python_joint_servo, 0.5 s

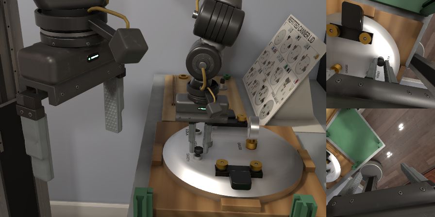R joints 100 44 -113 105 -72 3 150, 502 -329 335, 0 0 -100, 0 -100 0, 110. L joints 69 9 -111 79 -62 -16 -82, 465 88 105, 0 0 -100, -89 -46 0, 19. Torso joints 945. Base. Camera 777 -625 567, -45 78 -43, 86 50 2
right.servo_j([1.747, 0.768, -1.978, 1.839, -1.264, 0.048, 2.623])
right.gripper.move(0.110)
left.servo_j([1.196, 0.153, -1.943, 1.382, -1.079, -0.282, -1.437])
left.gripper.move(0.019)
torso.move(0.945)
base.move(0.000, 0.000, 0.000)

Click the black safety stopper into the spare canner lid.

left.servo_j([1.189, 0.151, -1.947, 1.371, -1.071, -0.284, -1.445])
left.gripper.move(0.011)
